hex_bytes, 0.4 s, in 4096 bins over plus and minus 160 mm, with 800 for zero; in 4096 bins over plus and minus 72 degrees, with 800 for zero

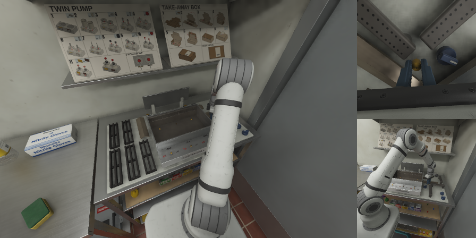R 231 598 646, 0 100 0, -29 0 -96, 17. Base. Camera 1542, 0 68 73, 100 0 0

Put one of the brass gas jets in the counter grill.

6FB86A4FE802801657FF1800800800
